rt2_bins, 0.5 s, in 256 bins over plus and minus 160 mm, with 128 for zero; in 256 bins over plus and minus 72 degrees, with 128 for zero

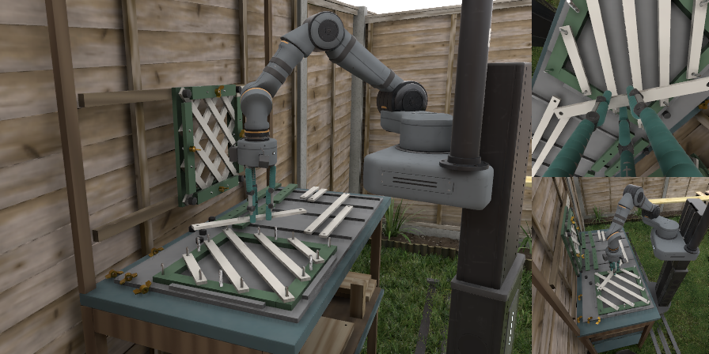R 426 199 117, 0 0 -100, 0 100 0, 35. Base. Camera -268 1095 476, 58 -78 -22, -80 -60 -1

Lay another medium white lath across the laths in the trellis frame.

0 134 146 101 128 128 124 255 128 128 128
